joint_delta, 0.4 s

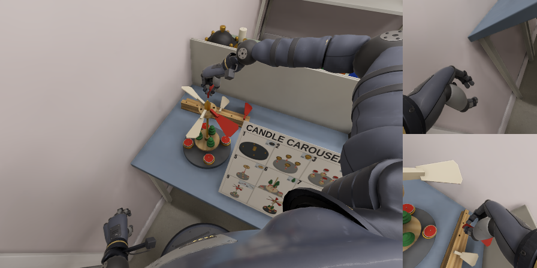R joints 94 54 -112 86 113 -33 -24, 611 -251 941, 1 8 -100, 73 68 7, 0, tips 15 37 124, 16 55 125, 6 44 64, -10 41 57, -21 41 52. L joints -36 22 -21 113 -44 -36 65, 310 200 687, 26 2 -97, -96 -8 -26, 30, tips 15 -24 124, 23 -69 125, 7 -69 125, -10 -40 66, -21 -39 60. Torso joints 722. Base. Head -21 55. Camera 117 -26 1422, 53 -21 -82, -36 -93 0

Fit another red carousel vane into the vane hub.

R647596459697409437657501t501508498i501492497m500501499r499501499l500501499 L498503499509505494496500t500500500i500500500r500500500l500500500 T496 B500500500 E501500
